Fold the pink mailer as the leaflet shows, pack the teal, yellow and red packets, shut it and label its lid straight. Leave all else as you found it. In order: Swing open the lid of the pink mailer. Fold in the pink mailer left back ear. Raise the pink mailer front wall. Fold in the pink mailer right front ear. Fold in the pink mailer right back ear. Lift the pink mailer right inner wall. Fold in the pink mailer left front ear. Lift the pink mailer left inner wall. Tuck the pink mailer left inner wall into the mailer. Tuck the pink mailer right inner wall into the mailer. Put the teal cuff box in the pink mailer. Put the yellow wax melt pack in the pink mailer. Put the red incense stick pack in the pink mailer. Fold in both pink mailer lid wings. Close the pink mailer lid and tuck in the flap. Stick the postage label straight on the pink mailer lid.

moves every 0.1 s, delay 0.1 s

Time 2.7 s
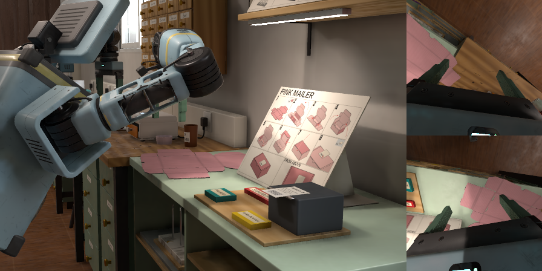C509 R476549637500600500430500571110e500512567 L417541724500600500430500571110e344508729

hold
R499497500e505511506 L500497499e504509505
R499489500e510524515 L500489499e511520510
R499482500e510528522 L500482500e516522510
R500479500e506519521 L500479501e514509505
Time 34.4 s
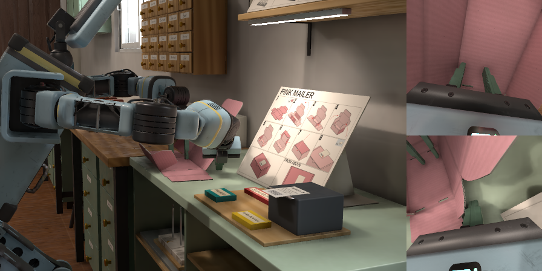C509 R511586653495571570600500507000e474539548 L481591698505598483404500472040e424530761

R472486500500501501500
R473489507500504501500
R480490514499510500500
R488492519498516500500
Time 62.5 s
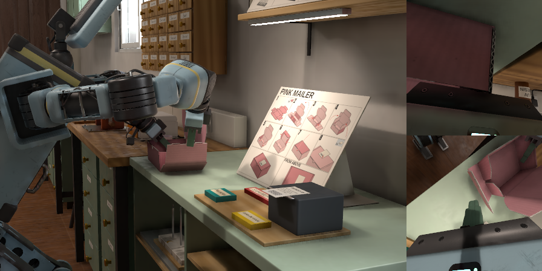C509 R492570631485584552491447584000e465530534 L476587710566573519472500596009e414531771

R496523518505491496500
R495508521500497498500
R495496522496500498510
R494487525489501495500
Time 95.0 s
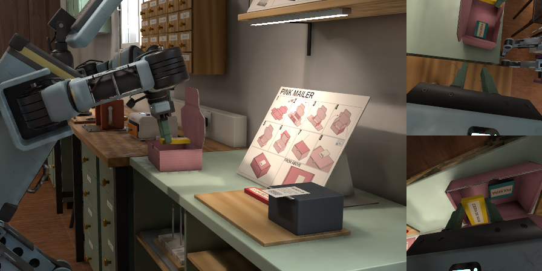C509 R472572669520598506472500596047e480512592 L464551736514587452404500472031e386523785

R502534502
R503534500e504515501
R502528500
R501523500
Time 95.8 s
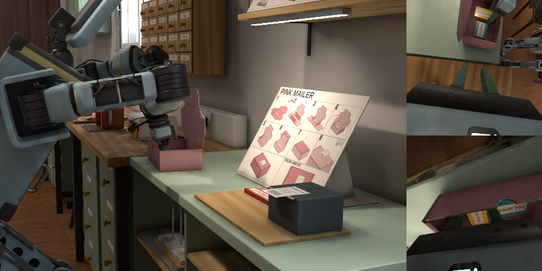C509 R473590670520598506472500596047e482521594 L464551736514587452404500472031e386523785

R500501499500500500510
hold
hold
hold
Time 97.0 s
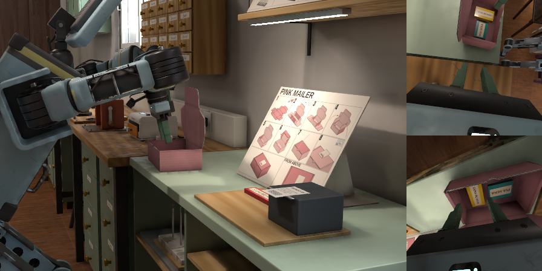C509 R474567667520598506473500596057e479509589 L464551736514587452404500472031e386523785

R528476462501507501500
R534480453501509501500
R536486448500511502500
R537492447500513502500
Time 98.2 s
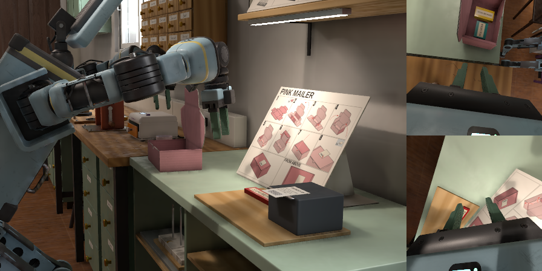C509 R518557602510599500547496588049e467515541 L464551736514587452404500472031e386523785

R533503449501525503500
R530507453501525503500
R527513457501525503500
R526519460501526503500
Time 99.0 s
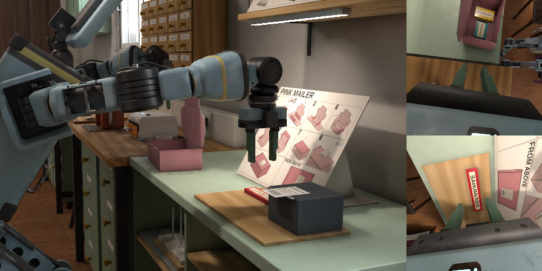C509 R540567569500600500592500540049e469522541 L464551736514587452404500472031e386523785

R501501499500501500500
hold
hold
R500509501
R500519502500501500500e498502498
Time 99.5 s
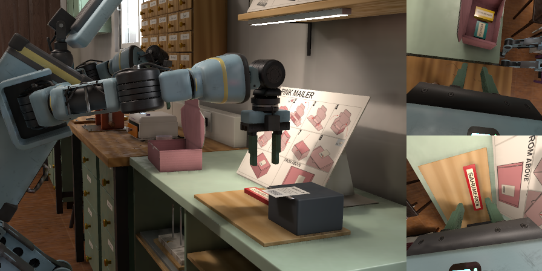C509 R540568569500600500592500539049e469522541 L464551736514587452404500472031e386523785

R499528502e499507497
R499531502500501500500e499510497
R499532501
R500528501
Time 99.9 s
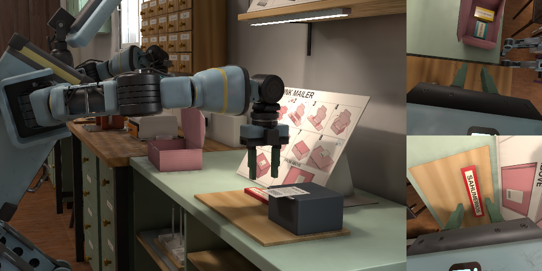C509 R540580570500600500593500537049e469526540 L464551736514587452404500472031e386523785

R500522500
R500517499
R500509500
R500503500
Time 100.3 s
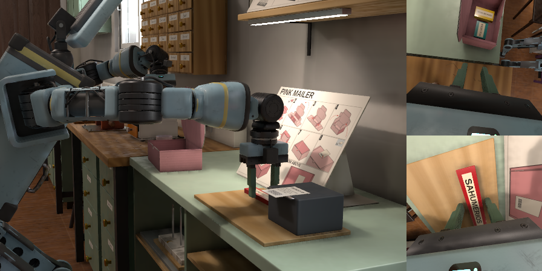C509 R540589570500600500593500537049e469529540 L464551736514587452404500472031e386523785

hold
R500500500500500500496
hold
R500500500500500500496
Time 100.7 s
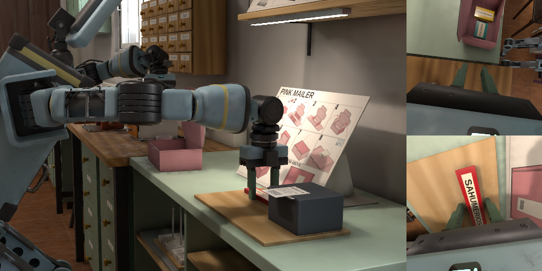C509 R540589570500600500593500537045e469529540 L464551736514587452404500472031e386523785

hold
R500500500500500500496
hold
R500500500500500500496
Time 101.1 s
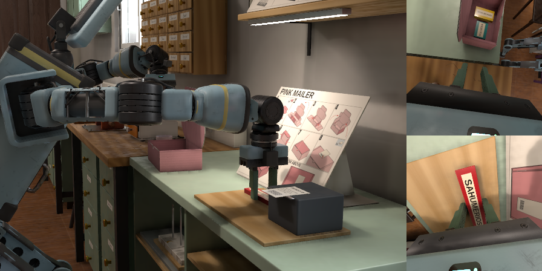C509 R540589570500600500593500537037e469529540 L464551736514587452404500472031e386523785

hold
R500500500500500500496
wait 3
R500494500
R500488500
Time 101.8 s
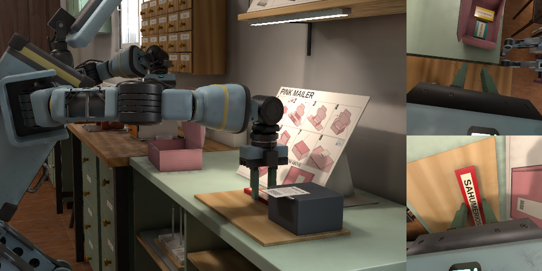C509 R540589570500600500593500537033e469529540 L464551736514587452404500472031e386523785

R499483500
R497483501
R490484507
R479485515500501500500
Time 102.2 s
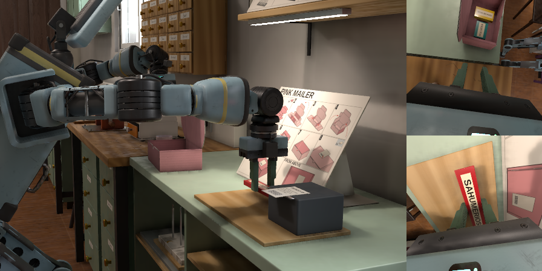C509 R539582570500600500593500537033e468526539 L464551736514587452404500472031e386523785

R466485525
R456486532500501500500
R452485539501502500500e490494489
R452485544501502501500e494491495
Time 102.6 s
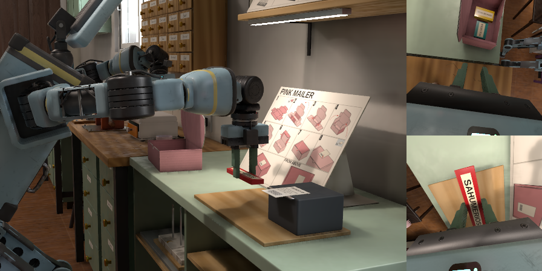C509 R523576581501600500593499536033e463524533 L464551736514587452404500472031e386523785

R453486548e501491503
R456487551500502501500e507489511
R459487554e512488518
R461488556501502501500e516486526
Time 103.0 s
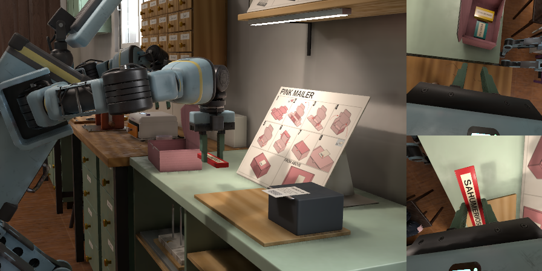C509 R504570601501600499594500533033e465520537 L464551736514587452404500472031e386523785

R465490559501502501500e519484534
R469492561e521484542
R473495563500501500500e522487550
R477497565501502500500e520488556
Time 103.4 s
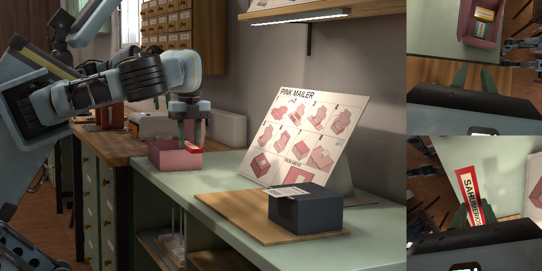C509 R489566626500600499595500531033e474513554 L464551736514587452404500472031e386523785

R480500564501502500500e516489558
R480500564501502500500e512491560
R481500564e508494561
R483501562e503495561
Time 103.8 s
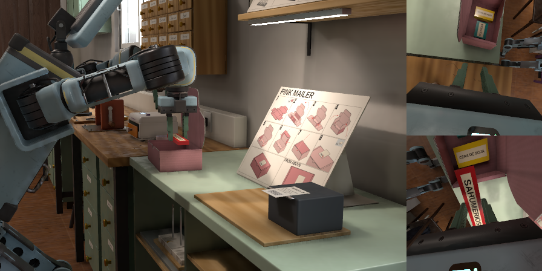C509 R480566653500600500596500528033e479509580 L464551736514587452404500472031e386523785

R486504558
R490508551
R495511537
R498515525
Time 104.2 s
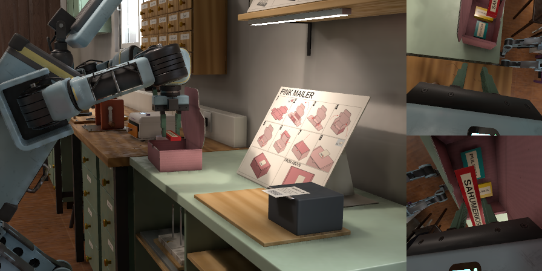C509 R474568677500600500596500528033e478510602 L464551736514587452404500472031e386523785

R500522511
R500530503
R500531499
R500528499
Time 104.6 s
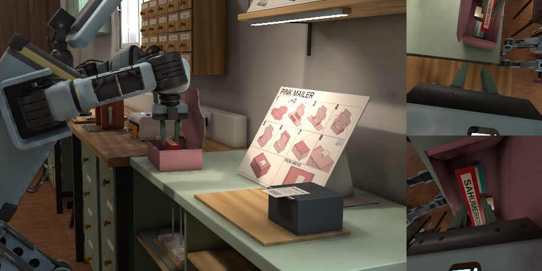C509 R474578681500600500596500528033e479516605 L464551736514587452404500472031e386523785

R500522500
R500517500
R500509500
hold
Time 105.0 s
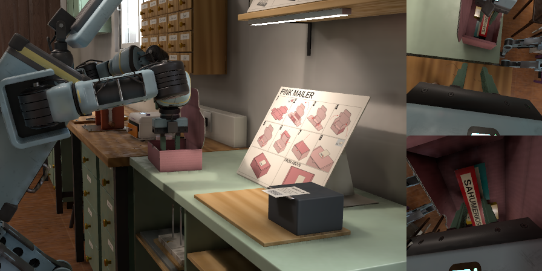C509 R474587681500600500596500528033e480520606 L464551736514587452404500472031e386523785

hold
R500500500500500500510 L503499493499500500500
R500498500 L507498485498499499500
R500488500e498490500 L511497479497499499500
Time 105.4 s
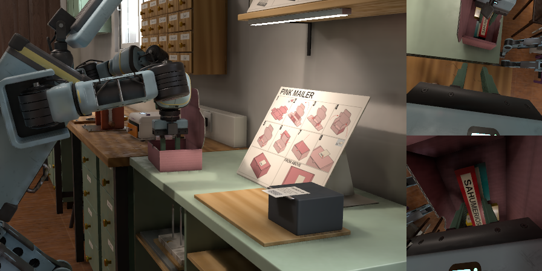C509 R474587681500600500596500528043e480520606 L465551734514586451404500472031e387523785

R500476500 L512497476496499499500
R500466500 L511497477496499499500
R500461499 L508497482497499499500
R498462494 L505498490
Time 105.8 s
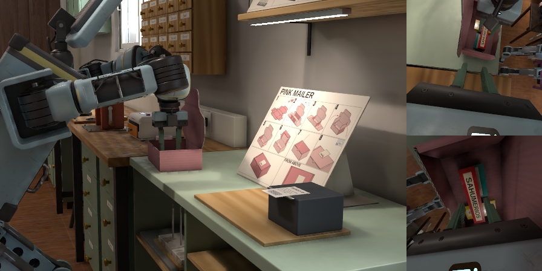C509 R474576681500600500596500528043e478513604 L470550725516583447405500470031e393523783

R495467487501500500500
R492469475503500501500
R492470465504500502497
R499473459506500502497e499490449
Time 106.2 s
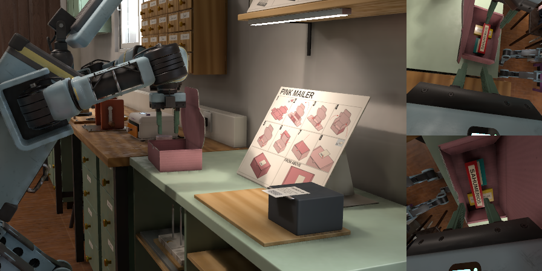C509 R472562673499600503596500528043e478507592 L470549724517583447405500470031e393523783

R508475457508500503492
R516478453511500504500
R522479447515499505495
R525484445517499506500
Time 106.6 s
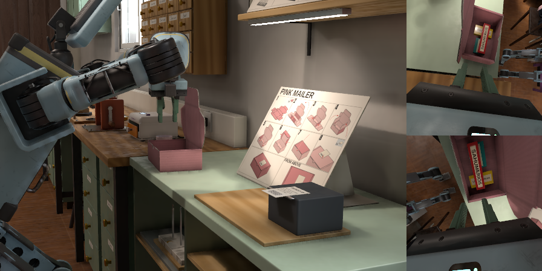C509 R476551654495598518596500528030e476509564 L470549724517583447405500470031e393523783

R527489447518500506500e478526431
R531496456517500505500e478525446
R535501466516500505500e483525463
R533506477513500504500e489519478
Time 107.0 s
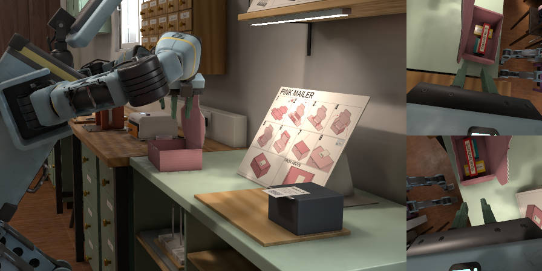C509 R488547633487590543596500529030e468521540 L470549723517583447405500470031e393523783

R527507486510500503500
R515504493
R505501498502500500500
hold
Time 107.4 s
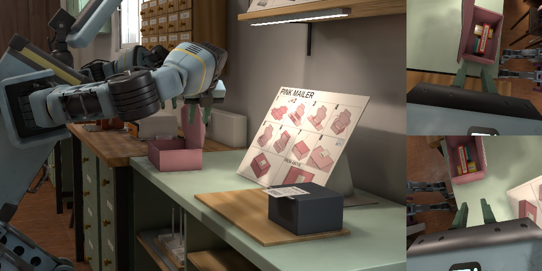C509 R498549628484583553596500529030e466524537 L471549723517583447405500470031e393523783

hold
hold
hold
B496502500
B485507499
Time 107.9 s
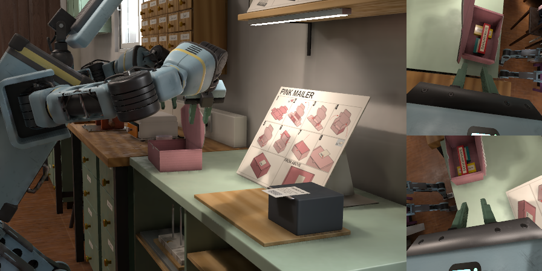C509 R497549628484583554596500529030e465524537 L470549723517583447405500470031e393523783

B471514497
B460520496
B456521496
R499500500 B460519496
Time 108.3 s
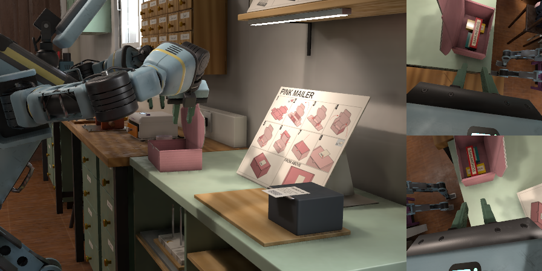C509 R480549629485583554596499528030e448524538 L454549725516583447404500471031e378523785

B471514497
B487507499
hold
hold
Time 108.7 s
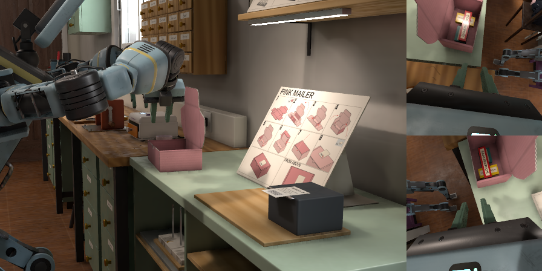C509 R471549630485583554596499528030e439524539 L445549726516583447404500471031e369523786

hold
hold
hold
hold
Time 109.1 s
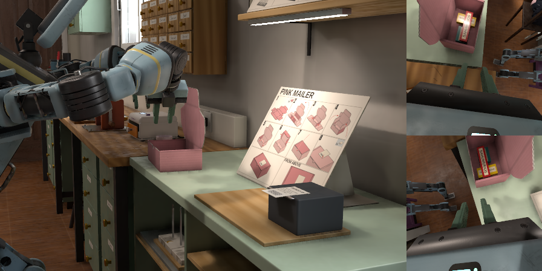C509 R472549630485583554596499528030e439524539 L446549726516583447404500471031e370523786

hold
R512497506502500498500 L513497501499500498500
R525493513504500497500 L527493502498500495500
R539492519506499495500 L541493504497500492500
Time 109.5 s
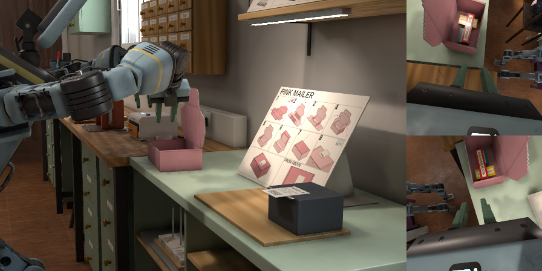C509 R477547632487581556596497528030e441524542 L452548726519582445404503471031e373523784

R546493523507499494500 L549494505497500490500
R547497523508499493500 L550497505497500490500
R543502521508500494500e514502526 L546501504497500491500e524504486
R536506518506500495500 L539506503498500492500e521504486
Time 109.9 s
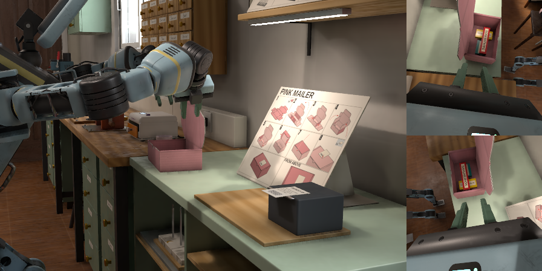C509 R496546642492575565595486528030e448525554 L472546728529576441405514471031e384525778

R528507514504500495500 L530508503498500494500
R516506508503500497500 L517506502499500496500
hold
hold
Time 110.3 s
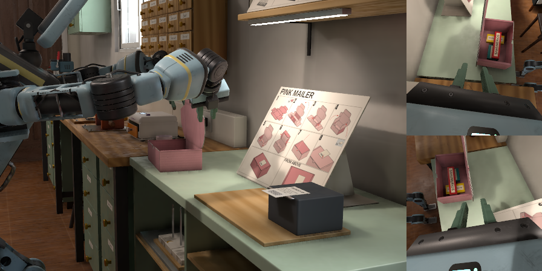C509 R504548646495573568594481528030e451527559 L480549729533573440406519472031e389527775

hold
hold
hold
R494504506500501499500 L498504494501499499497
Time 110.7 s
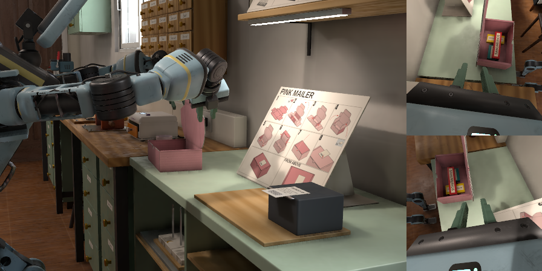C509 R504548646495573568594481528030e451527559 L480549729534573440406520471031e388527775

R488509512500503498497 L497510487501497498495
R488514515499503498500 L499515484501497499500
R490516517499502500500 L502516485500498501495
R494517516498501504500 L505517486500499505500
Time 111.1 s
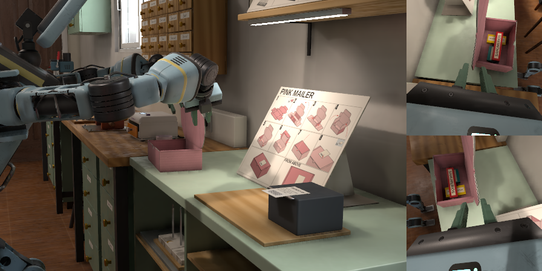C509 R499553652499573568595479524027e451528558 L480554723536573442407521468021e388528776

R498516514497500506495 L506515489500500507500
R500509508 L504508493
R500503503499500501500
hold
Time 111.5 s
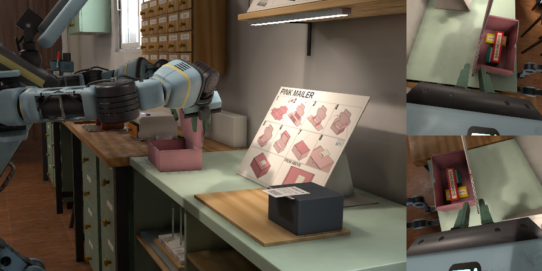C509 R499558656495575566596485525022e452529562 L482558720532575442406515468021e392529773

R500499500500500500478 L499499500500500500478
R500500500
hold
hold
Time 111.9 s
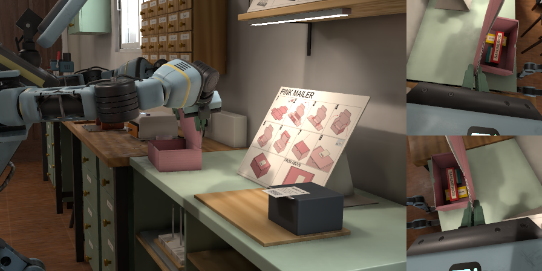C509 R499557656495575566596485525002e452529562 L481558720531575442406515468002e391529773

hold
hold
R496501499501510500500 L497501499499489500500
R493501499502519500500 L494501498498479500500
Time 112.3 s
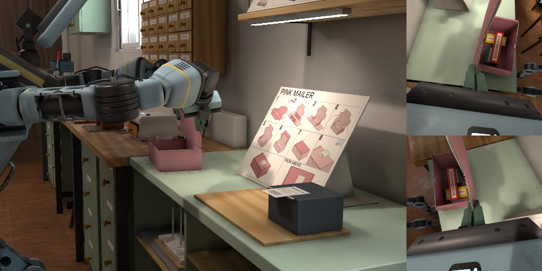C509 R498557656498575566597485519002e452529560 L481558720535575444408515463002e390529775

R490501499503523501500 L491501496498476500500
R491501499503523501500 L492501495498476500500e483486511
R492502500502523501500 L493503495498476500500e486482507
R492502501502523501500 L493503495498476501500e492485503
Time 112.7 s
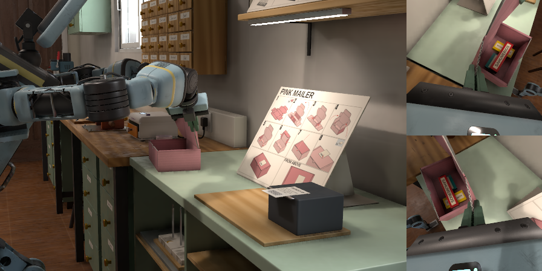C509 R494558655520572567598487485002e447527551 L478559718554572456427514433002e382524780

R491502502501523501500e496485496 L494502494498476501500e497486499
R492502503501524501500 L495502493499476501500
R492502504501524502500 L495502492499476501500
R492503504501523502500 L496503492499476501500
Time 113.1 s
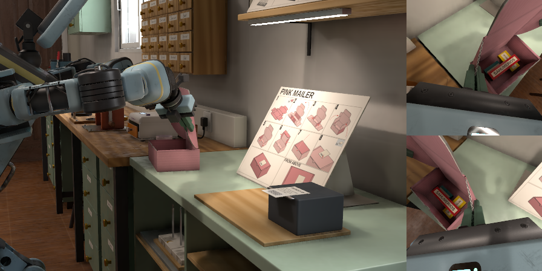C509 R491559656541570559587490451002e446522550 L475559715567570475455510411002e381519779

R493503505501523501500 L497503492499476500500
R493503506501523501500 L497504492498476500500
R493503507502523501500e510494524 L498504491498476499500
R493504507502522501500e510493527 L498505491498476499500
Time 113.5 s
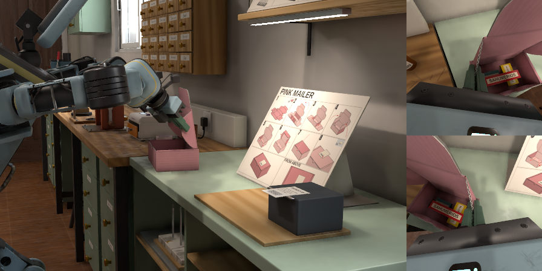C509 R488559658559567544565493424002e449520557 L474559711574567497490506401002e387518775

R493505508503522501500e511497529 L498506490497477499500
R493506508504522501500e510497532 L498507490497477498500
R492508509505521500500e510500533 L496510490497478495500e524503476
R490511508506519498500 L494514490497481492500e522506477
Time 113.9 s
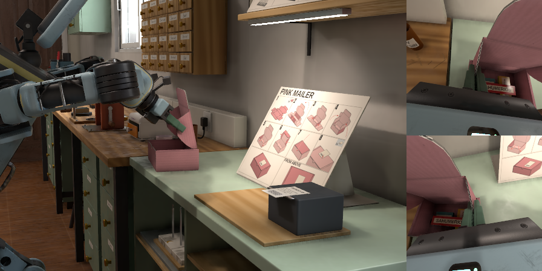C509 R485560660573563526535498407003e453519569 L473561708576562520525500403002e397518766

R488516506508513493500 L492520492500488487500
R486522503508506489500 L489525494504496484500
R488527500505498488500 L490528497507503484500
R491528499502494490500 L493528499509506487500
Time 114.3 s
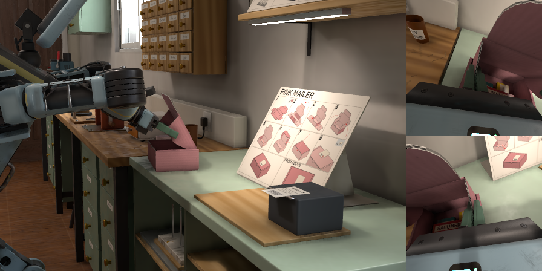C509 R480566660587545521522502403003e456526577 L468567706588538528533494406002e402525762

R495521500500494495500e501511497 L496521499507504494500e505501493
hold
R500506503
hold
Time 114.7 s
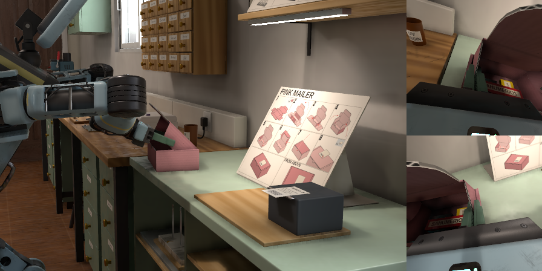C509 R479570659589539524526501403002e456528577 L467571706592530527529496404002e403525761

R500506503500497503512
L503505501
R499504501499498503500 L502505502
R490497497499502501500 L501504503502499503500
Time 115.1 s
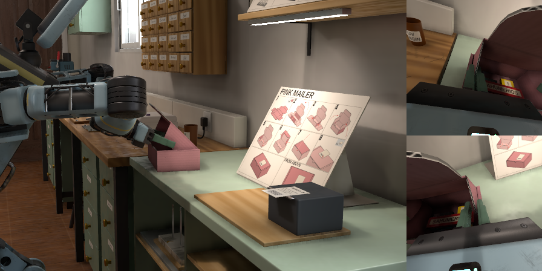C509 R479572660588541525527501404015e456528576 L467571705592530526528497404002e403525761

R479492494499503499503e501490509
R477487491499500501500
R480482487498496506506
R485476482495491511500
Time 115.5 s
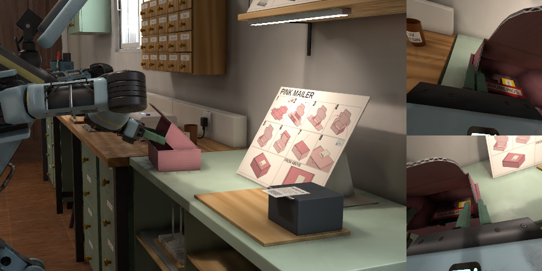C509 R470566656586544525528501404024e455524575 L467571706592530526528498404002e403525761

R489471480490486513504e480468451
R491468482483483514500
R490468487476481514504
R492468494472478512500
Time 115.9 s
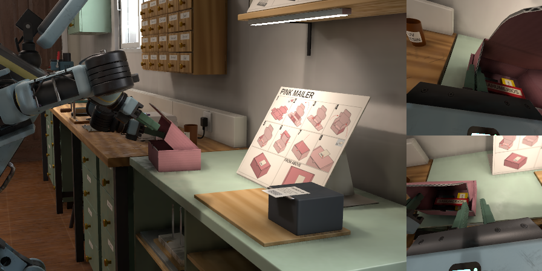C509 R465553648569566530551486415032e447510558 L467571706592530526528498404002e403525761

R495471499470476509504e494480505
R498474510469475504500e503483523
R499478520470474500505
R500481529471472499500
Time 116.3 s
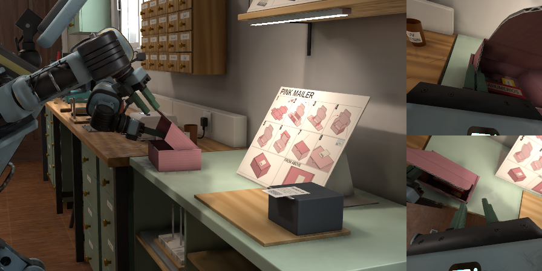C509 R463541652555581520578460451041e446500566 L467571706592530526528498404002e403524761

R501487534474471499507
R509493538478472500500
R518497540482474502506
R522500537486478502500
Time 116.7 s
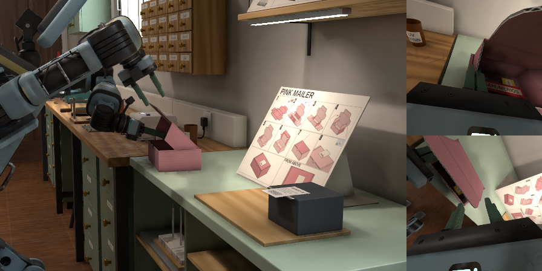C509 R466537668547587512588452501054e448496585 L467571706592530526528498404002e403524761

R521501532490482501500
R510506520494489501500
R497513506498495500500
R489519499
